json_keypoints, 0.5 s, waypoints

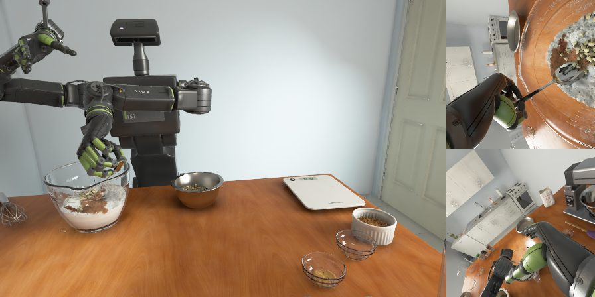R 426 -176 423, 58 71 -40, 73 -67 -13, 96, tips 15 -12 123, 21 106 124, 4 106 125, -13 107 122, -28 104 102. L 643 7 158, 33 63 -70, -83 55 11, 0, tips 17 -34 107, 19 -54 108, 6 -43 71, -11 -38 106, -21 -40 57. Camera 1262 172 383, -95 12 -28, 13 99 -2
{"right": {"points": [356.4, -261.2, 471.6, 383.8, -137.3, 430.9, 468.4, -215.3, 415.8], "thumb": [14.9, -12.0, 123.1], "index": [21.1, 105.6, 124.2], "middle": [3.9, 106.3, 125.3], "ring": [-12.6, 106.7, 121.6], "little": [-28.1, 104.4, 102.2]}, "left": {"points": [603.6, -68.8, 241.9, 634.8, 12.9, 159.1, 651.3, 1.9, 156.9], "thumb": [17.2, -34.0, 106.9], "index": [18.8, -54.3, 107.6], "middle": [6.1, -43.4, 71.3], "ring": [-10.8, -38.4, 106.0], "little": [-20.9, -39.9, 57.2]}}

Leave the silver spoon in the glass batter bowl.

{"right": {"points": [356.3, -261.3, 471.6, 383.8, -137.4, 430.8, 468.3, -215.4, 415.9]}, "left": {"points": [603.5, -69.0, 241.8, 629.5, 16.3, 159.8, 656.6, -1.7, 156.2], "thumb": [16.5, -22.5, 107.8], "index": [16.8, -68.0, 107.9], "middle": [7.4, -43.4, 71.8], "ring": [-13.3, -35.7, 95.3]}}
